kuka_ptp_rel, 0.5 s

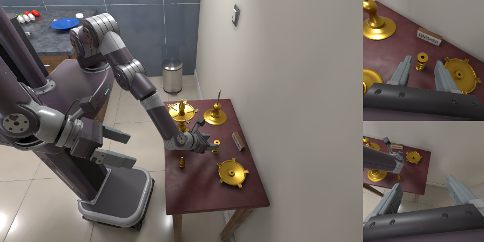R joints 30 -18 29 144 108 38 11, 366 -217 380, 74 24 -63, 51 -82 28, 94. L joints -32 62 59 17 106 -53 128, 592 57 105, 61 53 -59, 66 -75 1, 50. Torso joints 807. Base. Camera 554 -465 795, -12 66 -74, 98 19 1

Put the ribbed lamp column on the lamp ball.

R: PTP_REL {A1 -0.11, A2 0.02, A3 0.02, A4 -0.06, A5 0.08, A6 -0.06, A7 0.01}
L: PTP_REL {A1 1.50, A2 4.40, A3 -2.98, A4 -1.56, A5 -0.79, A6 0.94, A7 -0.52}
